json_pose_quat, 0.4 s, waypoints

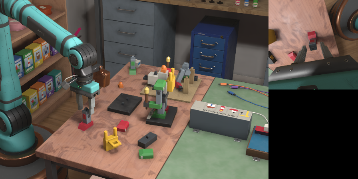R 454 -352 78, 0 0 -100, -79 61 0, 48. Camera 607 -1789 937, 2 88 -48, 100 -3 0
{"arm": {"position": [0.454, -0.352, 0.078], "rotation": [0.000, 0.442, -0.897, 0.001], "gripper": 0.048}}

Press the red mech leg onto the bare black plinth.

{"arm": {"position": [0.453, -0.352, 0.067]}}
